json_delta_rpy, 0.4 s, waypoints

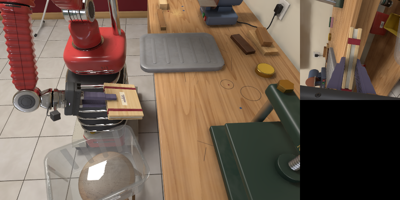R 501 181 898, -21 92 -34, 10 -33 -94, 23. Camera 968 302 1470, -63 3 -78, 5 100 1

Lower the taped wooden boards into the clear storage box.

{"arm": {"position": {"x": 119.4, "y": -46.9, "z": -57.1}, "rotation": {"roll": -24.9, "pitch": -5.4, "yaw": 6.9}, "grip": 0.01}}
